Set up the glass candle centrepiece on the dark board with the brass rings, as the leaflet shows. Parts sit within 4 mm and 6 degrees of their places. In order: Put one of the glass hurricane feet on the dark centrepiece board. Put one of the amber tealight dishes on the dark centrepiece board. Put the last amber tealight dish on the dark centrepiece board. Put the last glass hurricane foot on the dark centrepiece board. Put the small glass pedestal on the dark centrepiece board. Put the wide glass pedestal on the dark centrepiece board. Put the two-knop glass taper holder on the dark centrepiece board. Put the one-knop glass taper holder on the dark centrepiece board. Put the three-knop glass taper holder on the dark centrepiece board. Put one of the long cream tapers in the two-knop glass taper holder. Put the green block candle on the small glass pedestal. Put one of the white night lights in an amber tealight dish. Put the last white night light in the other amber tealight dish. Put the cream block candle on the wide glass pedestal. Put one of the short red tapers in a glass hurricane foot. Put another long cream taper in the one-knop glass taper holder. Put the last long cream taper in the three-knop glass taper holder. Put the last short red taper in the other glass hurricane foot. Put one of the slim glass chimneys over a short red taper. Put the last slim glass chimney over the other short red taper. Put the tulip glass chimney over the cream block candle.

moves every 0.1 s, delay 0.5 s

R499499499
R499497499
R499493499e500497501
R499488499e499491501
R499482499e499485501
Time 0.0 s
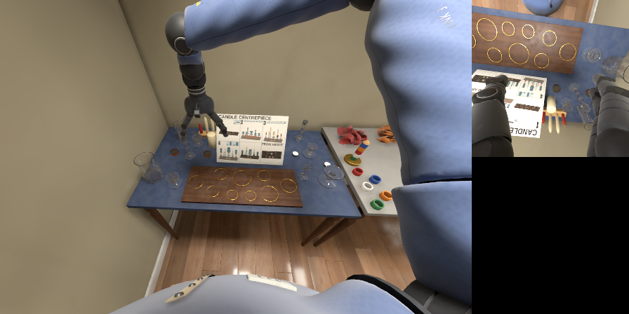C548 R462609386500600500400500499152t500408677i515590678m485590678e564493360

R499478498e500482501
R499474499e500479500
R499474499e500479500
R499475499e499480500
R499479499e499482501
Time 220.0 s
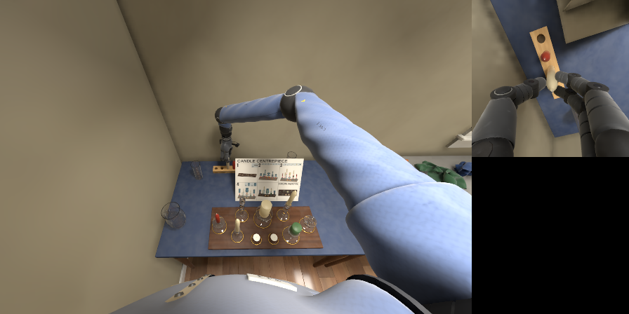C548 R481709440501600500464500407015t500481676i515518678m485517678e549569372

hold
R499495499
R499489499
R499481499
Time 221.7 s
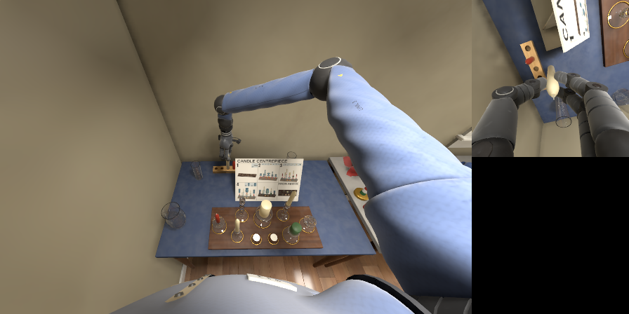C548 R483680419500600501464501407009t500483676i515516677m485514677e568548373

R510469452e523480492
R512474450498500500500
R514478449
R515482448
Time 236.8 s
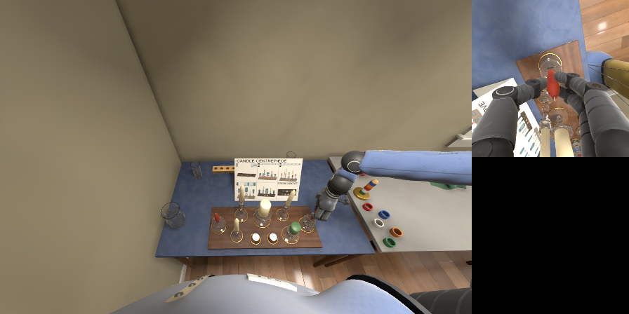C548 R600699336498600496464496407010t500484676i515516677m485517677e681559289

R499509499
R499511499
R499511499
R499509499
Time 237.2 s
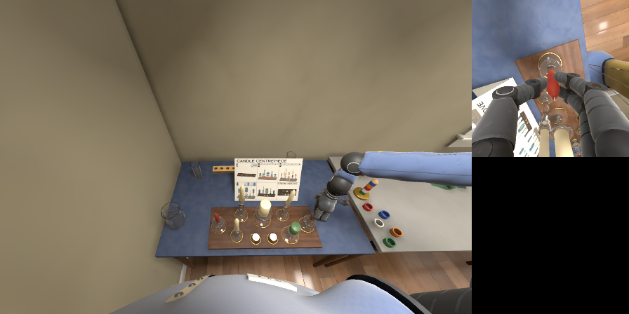C548 R600700336498600497464496407010t500484676i515516677m485517677e681559290

R499505499
hold
R499500499
R499499499
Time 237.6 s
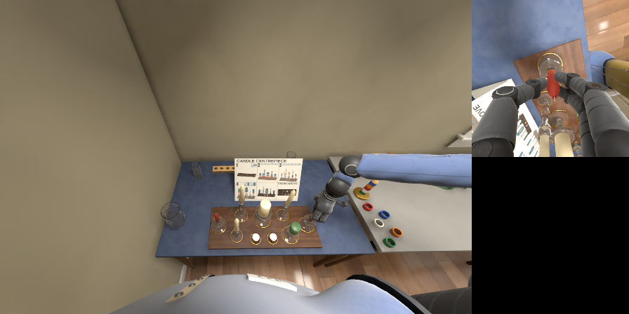C548 R600704336498600497464496407010t500484676i515516677m485517677e680561291

hold
hold
Rt500506497i500495498m500493497
Rt500502499i500498499m500498499
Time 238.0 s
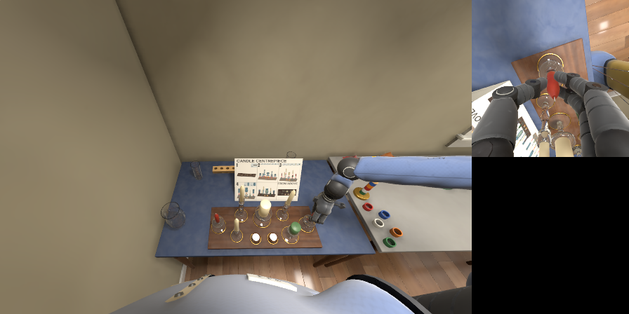C548 R600708336498600497464496407010t500484676i515516677m485517677e679563292

Rt500499500i500501500m500501500
Rt500498500i500502500m500502500
Rt500497500i500504500m500503500
Rt500496500i500504500m500504500
Rt500487500i500513500m500513500
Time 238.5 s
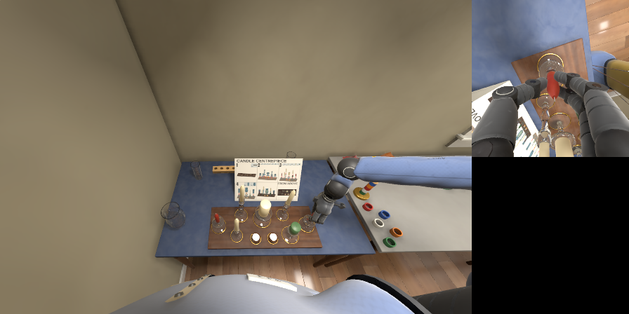C548 R600708336498600497464497407010t500484676i515516677m485517677e679563292

Rt500480501i500520501m500520501
Rt500474501i500525501m500525501
Rt500476500i500524500m500523500
Rt500484500
hold
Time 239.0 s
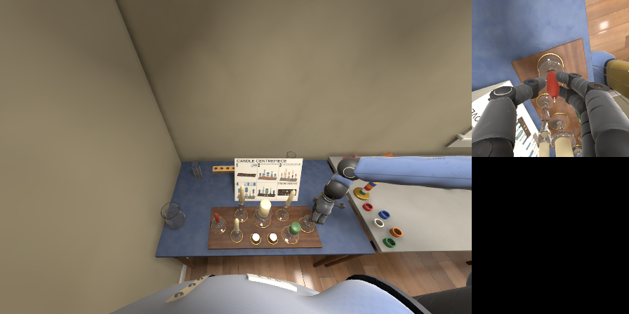C548 R600708336498600497464497407017t500480676i515519677m485521678e679563292

Rt500497500
hold
Ri500501500
hold
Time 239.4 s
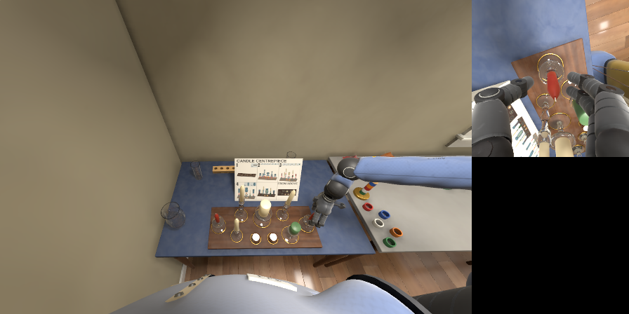C548 R600708336498600497464497407070t500453677i515545678m485546679e679563292

R499497499
R499491499
R499483499e502493495
R499473499e503487493
R498465502
R498460513500501499500
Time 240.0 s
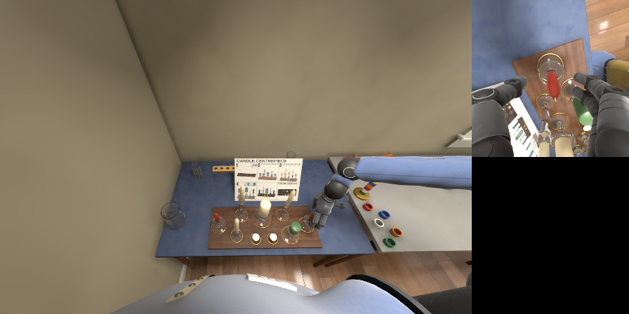C548 R600708336498600497464497407085t500445677i515553678m485553678e679563292

R499461527
R499467539500502500500
R498473546500503500500e490488522
R498478550500505499500e487488527
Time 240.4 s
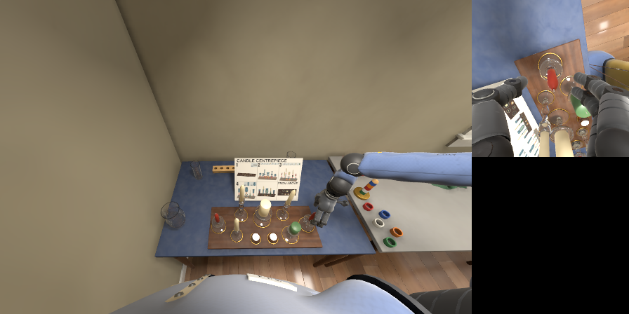C548 R600699336498600497464497407085t500445677i515553678m485553678e680559290

R499479551500506499500e486490527
R499481550500506500500e485492526
R498481550501507500500e484492526
R498482551501508499500e484492527
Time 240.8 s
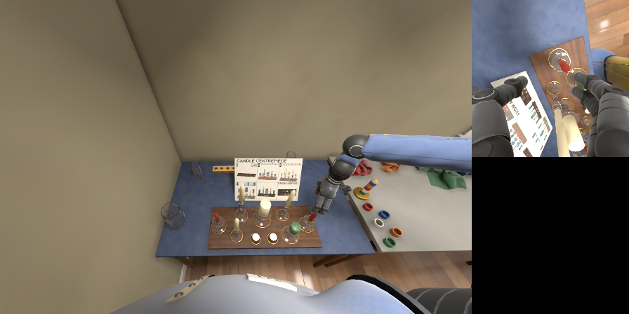C547 R600685348498600498462497408085t500445677i515553678m485553678e680554291

R499483551501508499500e483493527
R498483552501509499500e480493529
R498485551501509499500e481496527
R498486551502509499500e478497528
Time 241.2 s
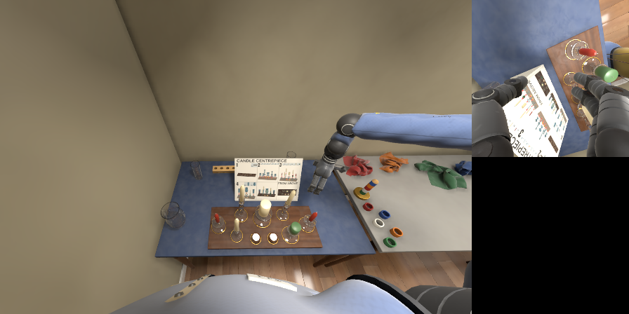C548 R600677369498600497454497411086t500445677i515553678m485553678e674549302

R499487552502509499500e475497530
R498492553501508499500e474501531
R497496553501508499500e470503533
R497506551502508499500e468506533
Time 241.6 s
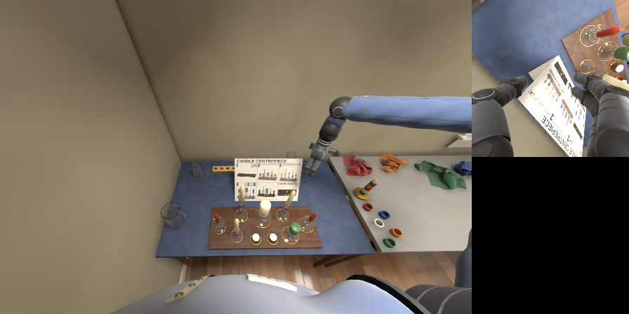C548 R600671391498600498443497418086t500445677i515553678m485553678e666545314

R497515549502508499500
R496525545501507499500
R496533539501506499500
R496540534502505499500
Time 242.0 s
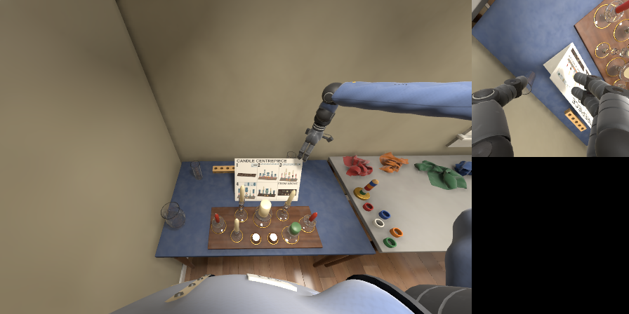C548 R600667414499600498434498425086t500445677i515553678m485553678e656544327

R496542528502504499500
R496539520
R497533513502501499500
R498524506
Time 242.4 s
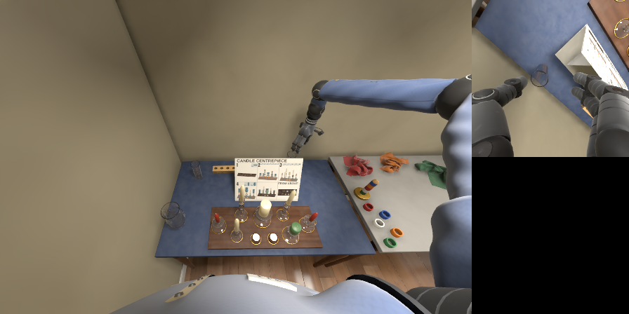C548 R599674434499600498426498433086t500445677i515553678m485553678e643547340

R499516501
R499507500501500500500e492507504
R499503499
hold
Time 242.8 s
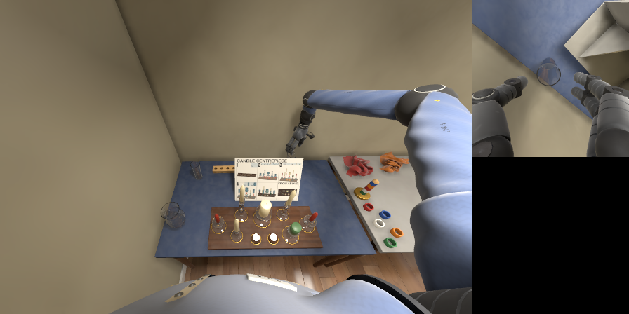C548 R598691445500600499422499437086t500445677i515553678m485553678e630558350

hold
hold
R500507498t500504500i500496500m500496500
R500517497t500505500i500495500m500495500
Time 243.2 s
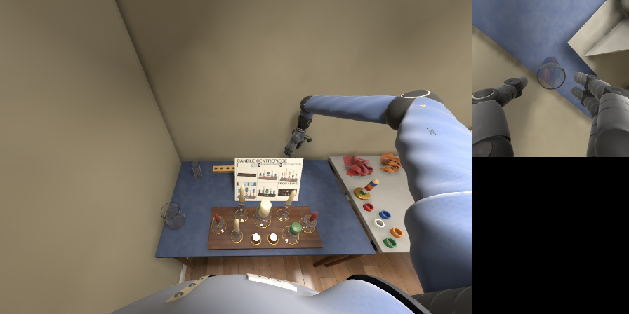C548 R597697447500600500422500437086t500445677i515553678m485553678e626564352

R500525496t500505500i500495500m500495500
R499525498t500505500i500495500m500495500
R499521498t500505500i500495500m500495500
R499513499t500505500i500495500m500495500
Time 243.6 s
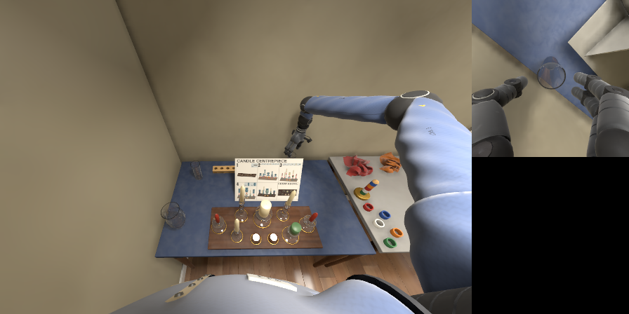C548 R598698447500600500422500437085t500445677i515553678m485553678e626564352

R499505498t500505500i500495500m500495500
Rt500505500i500495500m500495500
Rt500505500i500495500m500495500
Rt500505500i500495500m500495500
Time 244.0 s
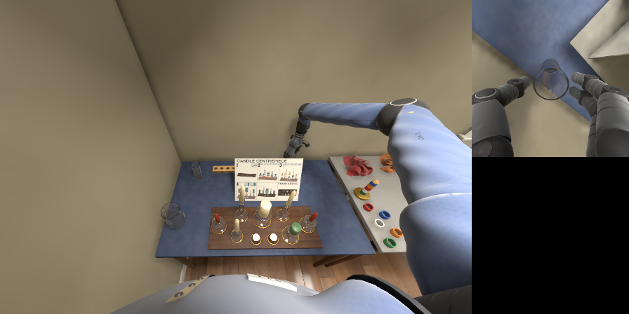C548 R598709446500600500422500437073t500452677i515547678m485547678e624570352

Rt500501500i500495500m500499500
Rt500501500i500499500
Rt500507498i500496499m500495499
Rt500514497i500492498m500490498
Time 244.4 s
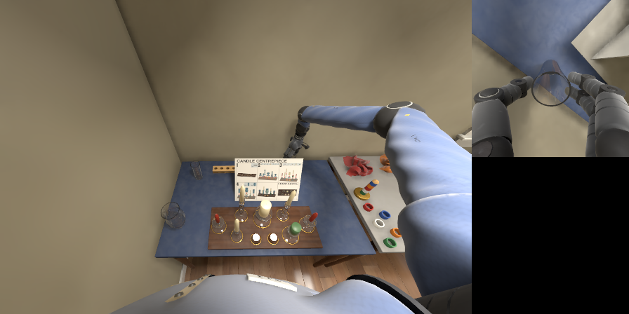C548 R598711446500600500422500437061t500458677i515541678m485542678e623572352

Rt500517496i500488498m500487498
R499498499
R499497499t500516496i500488498m500487498
R499493499
R500488498
R505479495
R511471490
R520463483e524479488
